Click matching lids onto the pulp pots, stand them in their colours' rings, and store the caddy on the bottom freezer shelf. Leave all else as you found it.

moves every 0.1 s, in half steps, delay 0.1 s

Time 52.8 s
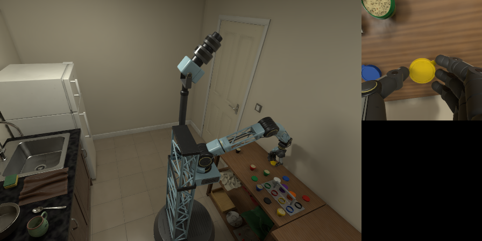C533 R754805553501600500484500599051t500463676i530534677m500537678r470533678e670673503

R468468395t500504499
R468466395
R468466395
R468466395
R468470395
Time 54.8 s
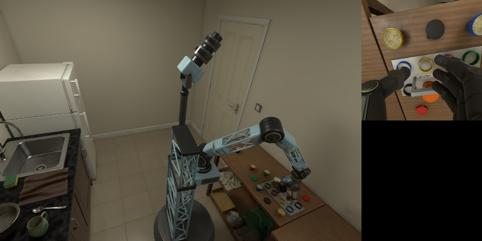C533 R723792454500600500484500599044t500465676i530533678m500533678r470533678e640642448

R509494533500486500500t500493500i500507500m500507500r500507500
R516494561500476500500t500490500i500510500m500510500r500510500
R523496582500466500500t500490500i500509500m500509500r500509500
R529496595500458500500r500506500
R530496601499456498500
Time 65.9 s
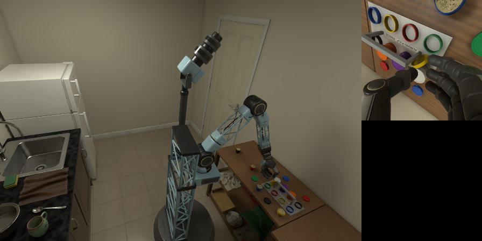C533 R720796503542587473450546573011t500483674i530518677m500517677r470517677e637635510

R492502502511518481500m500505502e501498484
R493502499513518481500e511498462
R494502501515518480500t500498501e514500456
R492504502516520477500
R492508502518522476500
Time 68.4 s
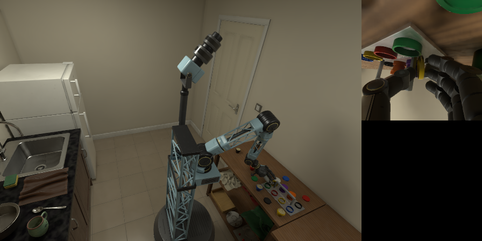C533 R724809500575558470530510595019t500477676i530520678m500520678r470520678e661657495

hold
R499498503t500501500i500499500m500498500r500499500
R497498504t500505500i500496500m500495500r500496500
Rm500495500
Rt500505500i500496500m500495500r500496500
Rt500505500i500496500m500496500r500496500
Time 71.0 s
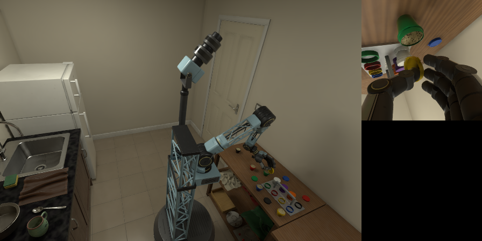C533 R728794526573554459567456561004t500486674i530511677m500513678r470511677e657653504

R532506527528530485500
R532506527528530485500e521530501
R532506527527528483500e521532503
R532506527527528483500e520530504
R531506528528528485500
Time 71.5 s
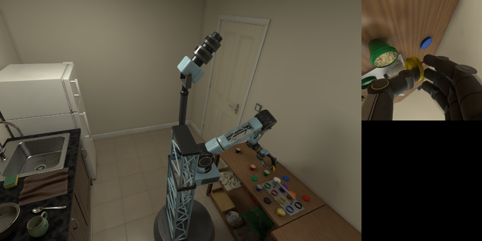C533 R736795532569555453570435527003t500486674i530511677m500513678r470511677e662661506

R531506528528528485500t500503500
R532508525527528483500
R529512524527528483500m500493497r500499500
R525518519524524486500t500504499i500499500
R519530513515514491500m500492497
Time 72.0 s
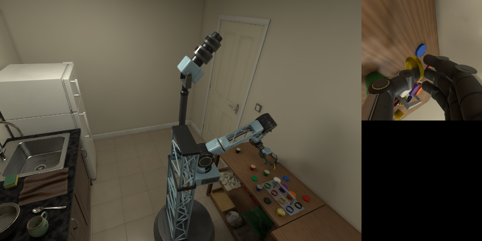C533 R744797539564557450562422491003t500486675i530511677m500513678r470511677e667669508

R513544509r500499500e521542508
R509548505
R507542501
R502524499
hold
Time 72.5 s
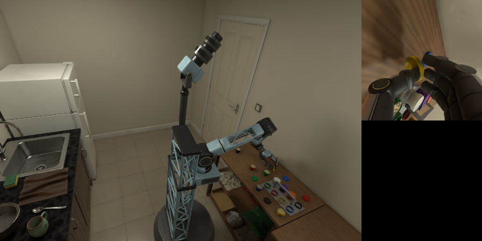C533 R748807542563558449558421482003t500487675i530511677m500513678r470510677e671679510

hold
hold
R502502499503500507500
R504502498507500514500
R506502495509500515500
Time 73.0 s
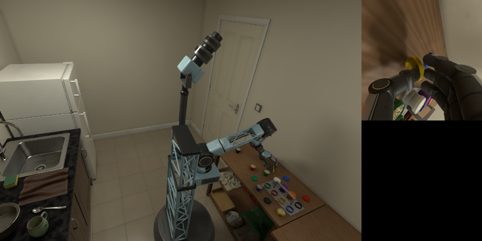C533 R748809542563560450559422481003t500487675i530511677m500513678r470510677e671679510

R505502497509500515500
R504502498509500515500
R504502498507500514500
R503502496504500509500
Ri500499500r500499500
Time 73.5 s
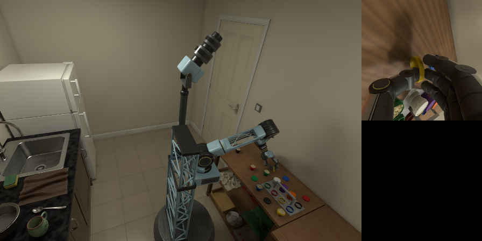C533 R749810541553571454570432476000t500487675i530511677m500511678r470510677e672677503

hold
hold
R504500498504500509500t500502500
R505498497509500520500i500501500r500501500
R506496495511500524500m500495498
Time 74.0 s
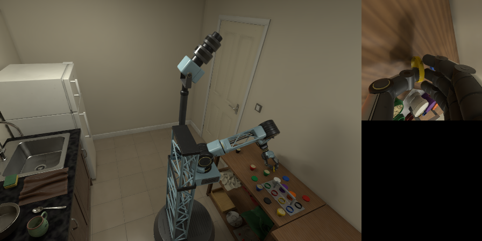C533 R749810541551574456572435475000t500487675i530510677m500511678r470509677e672677501

R506498495511500524500t500501500m500496499e507510455
R505498497511500524500i500501501m500497500r500502501e510516455
R505500497510500522500i500501501m500498500
R505502497507500514500t500500499i500501501
R504506498503500507500i500501500m500498499
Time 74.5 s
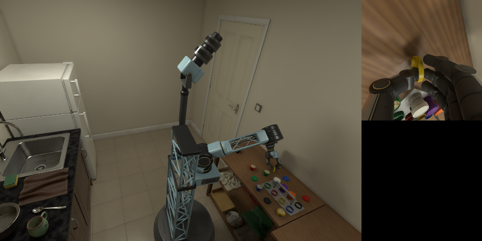C533 R750810540534587463584455470001t500486676i530511677m500511678r470511677e674679490

R502504499502500504500
R499500498m500499499r500501500
Rt500502500m500498499r500500499
Rt500505499i500498500m500497499r500498500
R500500500t500506498i500497499m500496498r500497499
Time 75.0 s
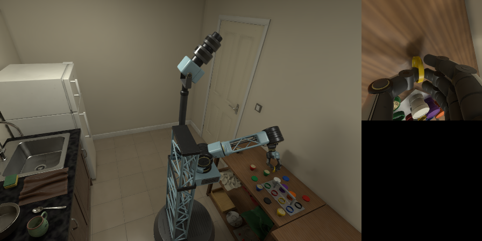C533 R750810540530589465585458469001t500486675i530512678m500511678r470512677e675681489

R500502500m500495498
R500504500t500503499i500499500m500496499r500499500
R500504500t500501500r500501500
Rt500500501i500501500m500497499
Rt500499501i500501500r500502501
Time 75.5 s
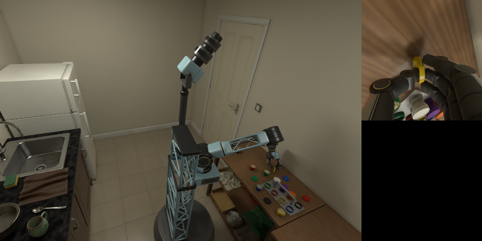C533 R751811540530589465585458469000t500488675i530510677m500511678r470509677e675681489

hold
Rm500498499
Rm500499500r500499500
R502502499m500501500r500499499
Rr500500499
R502502499t500499500i500501500m500501500r500501499
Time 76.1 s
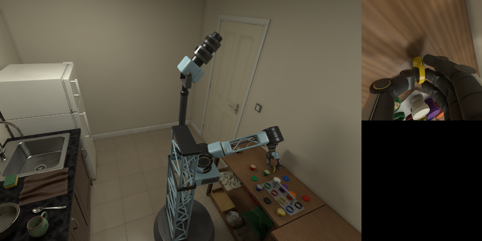C533 R751811540530589465585458469001t500487676i530511677m500512678r470511678e675681489

R501502497t500498500i500502500m500501500r500502500
R501502497503500501500t500496500i500504500m500503500r500504500
R498502496507500506500t500492500i500507501m500507500r500508501
R495500498511500510500t500489500i500510501m500510500r500511501
R495496498515498513500t500488500i500512501m500511500r500513501
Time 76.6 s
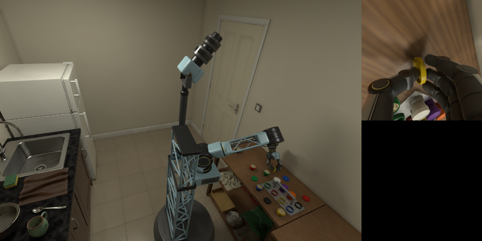C533 R751812540529590467586460468008t500484676i530515677m500516678r470515677e675682487

R495496498518498514500t500487500i500513500m500512499r500513500
R495496498518500516500t500487500i500513500m500512500r500513500
R495496498519500517500t500487500i500512500m500512500r500512500e505520445
R496494497519498517500t500491500m500508500r500507500
R496494497519498517500i500504500
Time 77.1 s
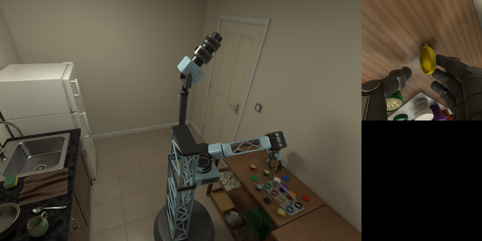C533 R749811540518596479590475464040t500468676i530531678m500531678r470532678e676684476

R496494500519500517500r500501500
R496496500518500516500
R498494496515500513500
R495496498511500510500
R496498502508500507500
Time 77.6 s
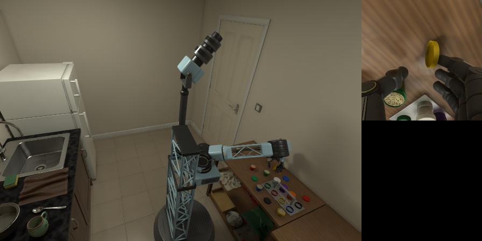C533 R748810540504600496593495463053t500461676i530537678m500537678r470537678e676689465

hold
hold
hold
R491500504t500496500i500504500m500503500r500504500
R480502509t500493500i500507500m500507500r500507500
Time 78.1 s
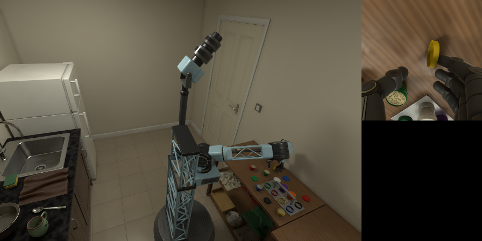C533 R747809540500600500593500463053t500461676i530537678m500537678r470537678e677691463

R476502514t500493500i500507500m500507500r500508500e496494497
R477498513e496494497
R480484509t500497500e495486498
R485466509500502500500e491476500
R494462512500512500500m500501500e492476506
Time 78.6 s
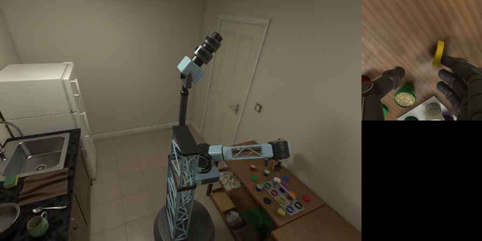C533 R742809543500600500593500463067t500454676i530544678m500544678r470545678e676688463

R506468513500526500500e495482513
R515482513500544500500e499486522
R518492514500560500500e501490530
R519498517500566500500e504494536
R520498519500566500500e504496536
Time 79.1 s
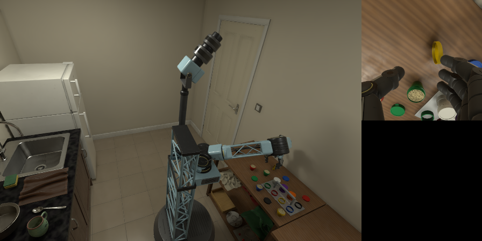C533 R743802546500600500577500436068t500453676i530544678m500545678r470545678e675684467

R517498516500556500500
R514498511500544500500
R508498507500524500500
hold
hold
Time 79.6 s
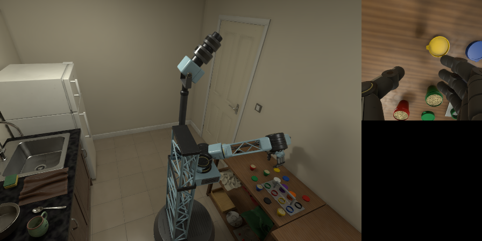C533 R747801550500600500542500409068t500453676i530544678m500545678r470545678e675683474

R509500496502480499500
R518500491502460499500
R527500487500446500500e510530484
R529500486499438498500e512536483
R529502486500434500500e511536486
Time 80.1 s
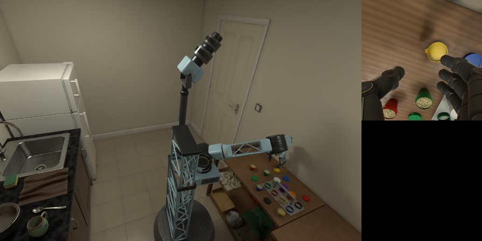C533 R751801548500600500562500422068t500453676i530544678m500545678r470545678e676686473

R531500485500434500500e511534490
R532500487500434500500e510532493
R530502488500436500500e508532494
R525500488499446498500e506524495
R518500491499458498500
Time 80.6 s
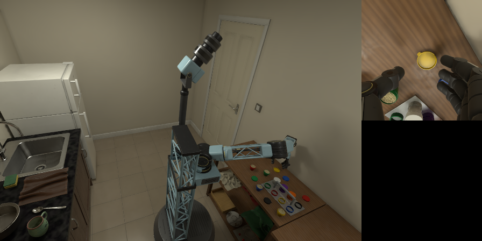C533 R759802545500600500596500471068t500453676i530544678m500545678r470545678e679695470

R511500495499476498500
hold
hold
hold
R500518500
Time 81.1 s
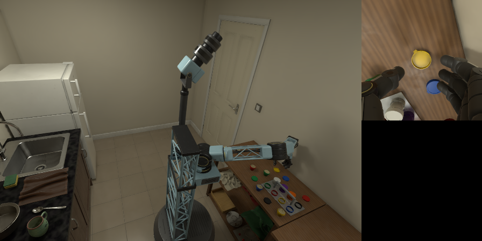C533 R762802544500600500600500491068t500453676i530544678m500545678r470545678e680697470

R500538500
R500552500
R501554502e508534503
R501546502
R500538500
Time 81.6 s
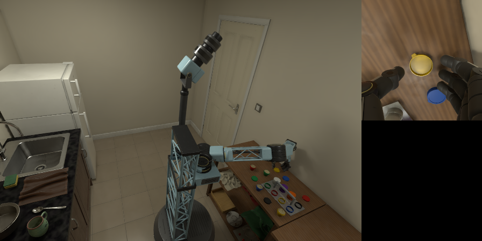C533 R762813544500600500600500490068t500453676i530544678m500545678r470545678e681703471

R500530500
R500526500
R500516500
Ri500501500
hold
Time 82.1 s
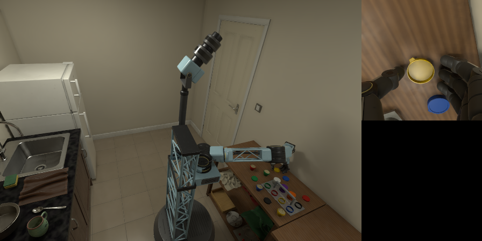C533 R762818544501600500600499490068t500453676i530544678m500545678r470545678e682706471

hold
Rt500503500i500497500m500497500r500497500
Rt500507500i500493500m500493500r500493500
Rt500510500i500490500m500490500r500490500
Rt500501500i500499500m500499500r500500501
Rt500505499i500499500m500499500r500499500
Rt500506499i500498500m500498500r500498500
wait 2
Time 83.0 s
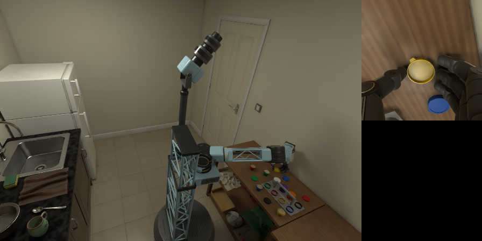C533 R762818544501600500600499490056t500459675i530538678m500539678r470538678e682706472

Rt500504500i500497500m500497500r500498500
R499504498501500502500
Rt500504500m500496500r500498500
Ri500498500r500498500
Rt500504500m500495500r500497500
hold
R497490499i500499500
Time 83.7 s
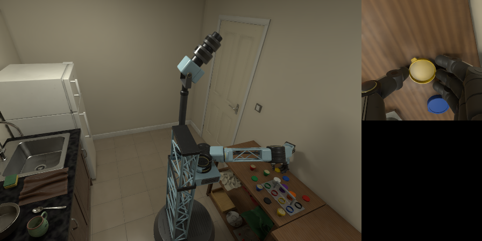C533 R762818544501600500600499491052t500463675i530534678m500538678r470535678e682706471

R495466498t500504499i500498500r500499500e495484489
R479440488500490500500t500504499m500494499r500499500
R451428472500470500500
R430432460500454500500e469434424
R415446452501448502500e464442415
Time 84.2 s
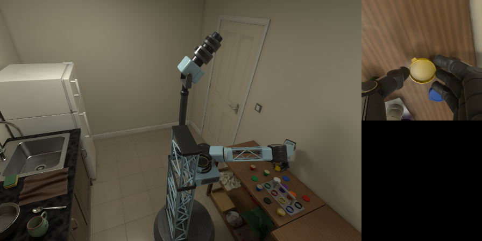C533 R757808541501600500600499500051t500464676i530532678m500538679r470533678e679698465

R409460448499444503500e460448415
R406468447499442503500e457454418
R416476453499448503500e461466428
R436484464501460502500
R461492479501476502500
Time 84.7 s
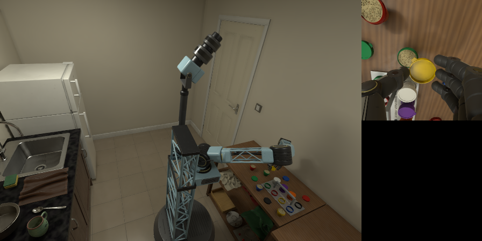C533 R734797528501600500588499547051t500464676i530532678m500538679r470533678e669684444

R482498491499490503500
hold
R500500500
hold
R495508503
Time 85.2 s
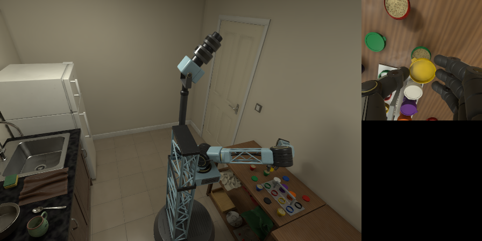C533 R729796525500600500583500556051t500464676i530532678m500538679r470533678e666682440

R488526508
R485536511
R487534510e508516503
R492530506e509520500
R496528502
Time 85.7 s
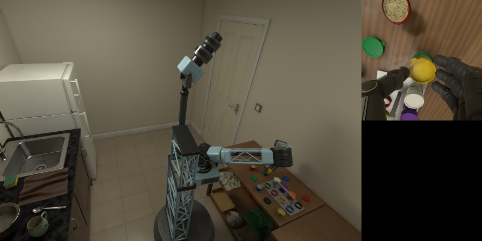C533 R727802527500600500583500556051t500464676i530532678m500538679r470533678e668684441

R501520502
hold
hold
hold
Rm500495500r500499500
R500500500t500501500m500498500
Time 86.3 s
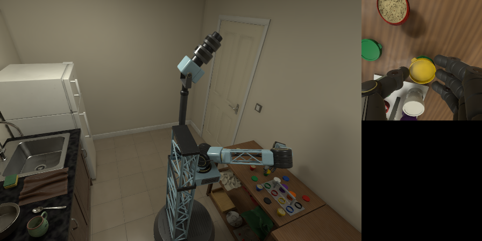C533 R726806528500600500583500556051t500463676i530532678m500537678r470533678e669687441

Rt500499500m500501500r500501500
R500500500i500501500
Rt500499500i500502500m500501500r500502500
Rt500499500m500501500r500502500
Rt500496500i500504500m500503500r500504500
R500498500t500492500i500509500m500506500r500508500
R500484500t500491500i500511500m500508500r500509500
R498468501m500505499r500507500
R495460504m500501499
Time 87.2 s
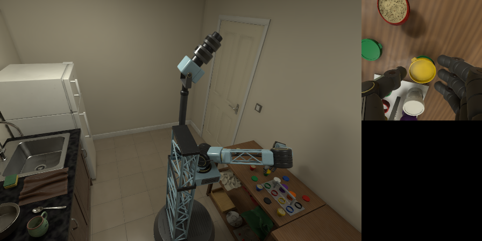C533 R727806528500600500583500556061t500458676i530538678m500543679r470539678e668686441

R493458508m500499500r500502500e490480498
R488452517e490478502
R483448526e491472509
R482454526
R486468522
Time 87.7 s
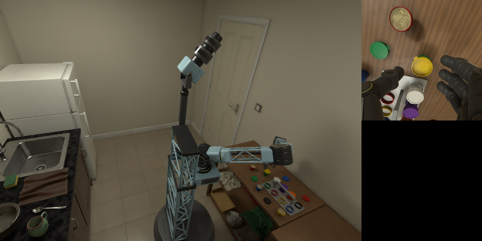C533 R725795530500600500583500556069t500453676i530544678m500545678r470544678e666679442

R494486510
R497496504
hold
R500500500
Ri500501500r500501501
Rt500493503i500513502m500507502r500513502
Rt500478505i500537501m500521504r500537500
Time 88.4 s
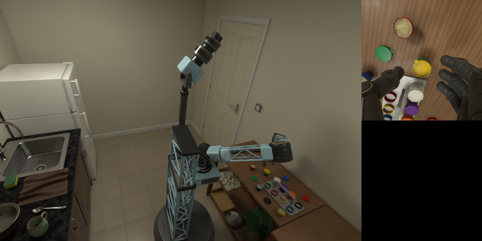C533 R722789534500600500583500556069t500453676i530544678m500545678r470545678e665676443

Rt500465502i500558492m500536501r500555494
Rt500463498i500554486m500537498r500556484
Ri500538483m500525496r500540482
Ri500520488m500512497
Rt500493498i500513490r500512492
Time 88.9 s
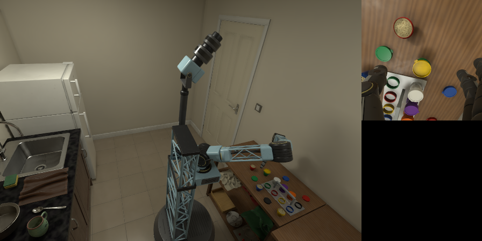C533 R722789534500600500583500556150t500414678i530609668m500587679r470610668e665676443

Ri500509493r500508494
Rt500500499i500507495m500499500r500506495
R499500503493500494500t500505500m500495500
R499502503486500489500t500508500m500492500r500502498
R496504506483498488500t500510500m500490500
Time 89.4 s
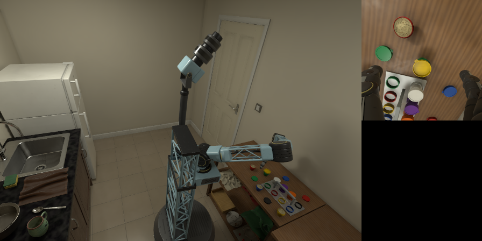C533 R722789533501600498583500556152t500410676i530625657m500588678r470623659e665675444

R498504505481500489500t500510499m500490499e503480545
R499504503481500487500t500509499m500490499
R498504505481500487500t500507499m500490499
R495504504481500487500t500506500m500490500
R497506504481500489500t500506500m500489500
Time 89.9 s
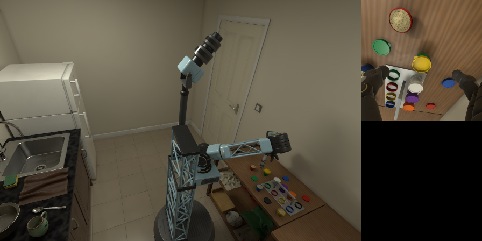C533 R722790534513598482583500556124t500424676i530623659m500571678r470622659e665669456

R497504504483500488500t500507500m500489500
R497504504482500486500t500508500m500488500e504492547
R497504504481500487500t500508500m500488501
R498506505481500489500t500509500m500488501
R498506505481500489500t500509500m500495500
